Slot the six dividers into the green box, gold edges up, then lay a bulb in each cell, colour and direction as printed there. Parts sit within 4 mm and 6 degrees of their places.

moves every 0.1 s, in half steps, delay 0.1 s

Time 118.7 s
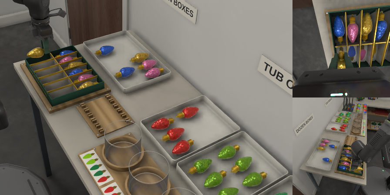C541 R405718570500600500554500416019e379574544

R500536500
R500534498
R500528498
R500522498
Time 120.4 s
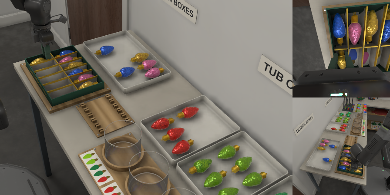C541 R405722570500600500555500416022e380579549

R542446515500500500516
R570460523
R591476530
R604488537
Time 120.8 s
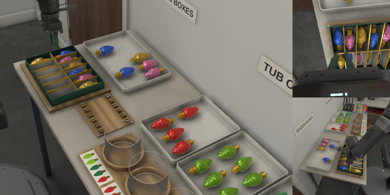C541 R416712574500600500555500416028e383573541

R608494536
R603500535
R599504533
R591508530
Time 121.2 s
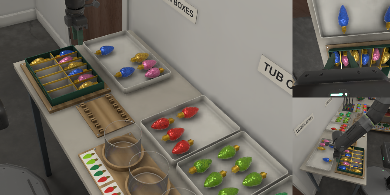C541 R439712582500600500555500416038e395580543

R578512526
R557522519
R536530511
R517528506
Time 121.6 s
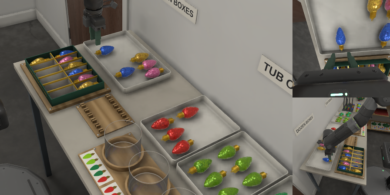C541 R454716588500600499555500416038e405589547

R504520501
R498512498
R498508498
hold
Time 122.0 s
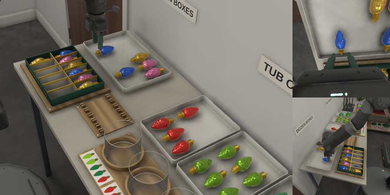C541 R456720588500600500555500416038e407593549

R500500498
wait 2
R500512498
R500526498
R500532498
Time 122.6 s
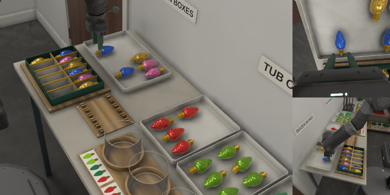C541 R456722588500600500555500416038e408594549

R498530498502502500500
R498526498
R500520498500500500500
R500510498
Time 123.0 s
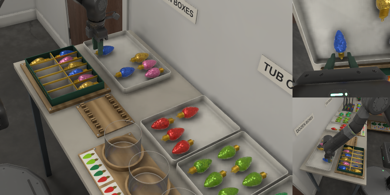C541 R456729589500600500554500416038e409598552

hold
hold
R500498498500500500479
hold
